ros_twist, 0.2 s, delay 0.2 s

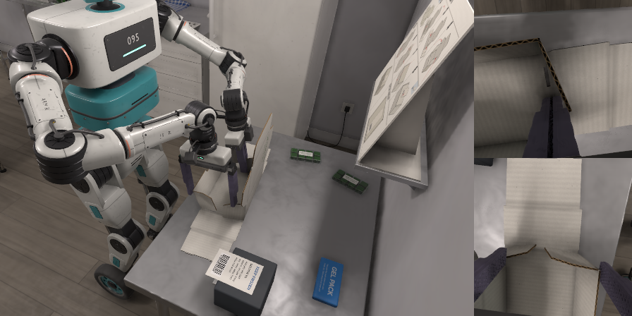R 471 -142 75, 12 0 -99, -99 -1 -12, 127. L 483 71 17, 20 2 -98, -11 99 0, 2. Base. Camera 770 -697 741, -29 71 -64, 91 42 5

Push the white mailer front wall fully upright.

right_twist: {linear: {x: 0.005, y: 0.002, z: -0.004}, angular: {x: 0.00, y: -0.01, z: -0.02}}
right_gripper: {position: 0.128}
left_twist: {linear: {x: 0.000, y: 0.008, z: 0.043}, angular: {x: 0.00, y: -0.01, z: 0.00}}
left_gripper: {position: 0.042}
cmd_vel: {linear: {x: 0.000, y: 0.000}, angular: {z: 0.00}}
